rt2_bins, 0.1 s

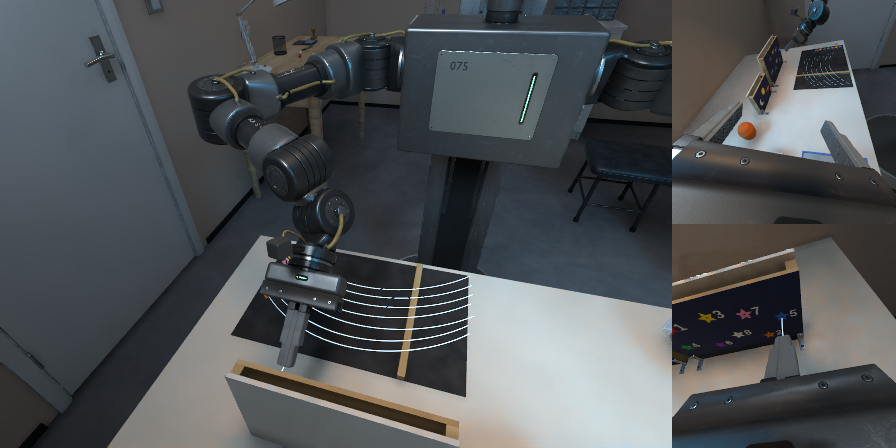R 697 -207 89, 82 2 -58, 3 -100 0, 0. L 541 363 231, 31 -86 -41, -90 -12 -43, 110. Base. Camera 921 -41 529, -73 -28 -62, -33 94 -4

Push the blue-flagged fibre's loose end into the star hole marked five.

0 129 128 128 128 128 128 255 128 128 128 128 128 128 0 128 128 128
